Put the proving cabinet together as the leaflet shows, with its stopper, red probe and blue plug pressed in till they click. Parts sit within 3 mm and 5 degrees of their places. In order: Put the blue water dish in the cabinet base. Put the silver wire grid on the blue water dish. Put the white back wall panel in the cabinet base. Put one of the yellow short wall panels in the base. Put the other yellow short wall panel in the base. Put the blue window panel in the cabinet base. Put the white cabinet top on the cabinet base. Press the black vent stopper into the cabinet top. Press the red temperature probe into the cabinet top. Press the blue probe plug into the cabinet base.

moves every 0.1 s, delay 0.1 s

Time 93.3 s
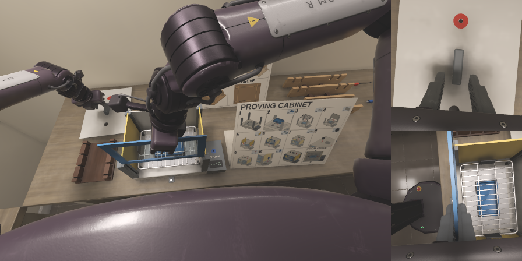C561 R474600293465594497491500600004e570523309 L386657372495594534599500514033e389554283 E494560

hold
R502508498
R502519498
R501529499
R501534500
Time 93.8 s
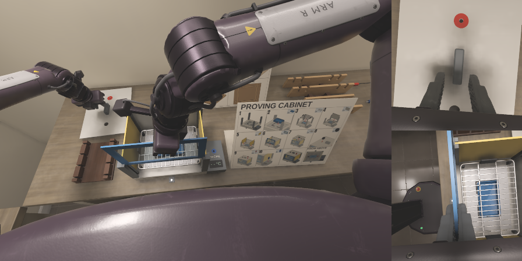C561 R474608293465594498491499600004e568527311 L386657372495594534599500514033e389554283 E494560

R501536499
R501537498
R501537498e493519505
R501535499
R501528499
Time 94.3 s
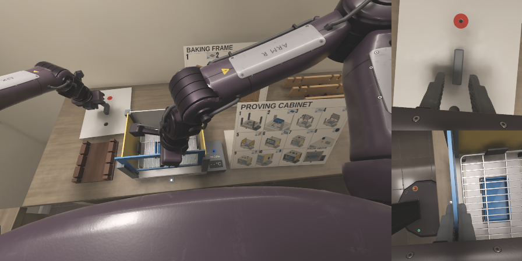C561 R474629293465594497491500600004e565538314 L386657372495594534599500514033e388554282 E494560

R501520499
R501513499
R501509499
R501505499
hold
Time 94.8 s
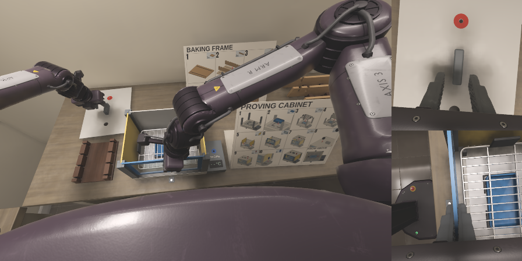C561 R474636293465594497491499600004e564543315 L386657372495594534599500514033e389554282 E494560

hold
R501500499500500500516
hold
hold
hold
hold
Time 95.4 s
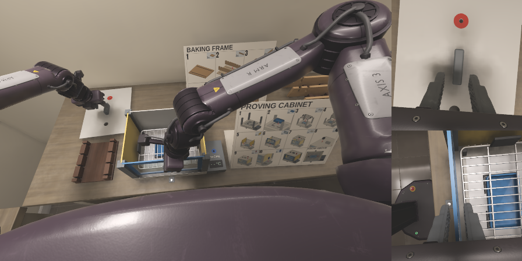C561 R474637293465594497491500600020e564543315 L386657372495594534599500514033e389554283 E494560

hold
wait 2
R504491499 L501508502502499500500
R507483499 L500518505503499500500
R511475500 L500521505502500500500
R512472500 L501518506
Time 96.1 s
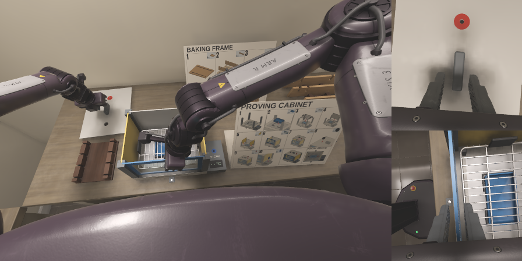C561 R476630293465594497491499600020e568539314 L386664374495593536599500514033e391558284 E494560

R510476500 L501514505
R508483499 L501510503
R504491499 L500504501
L500500499
hold
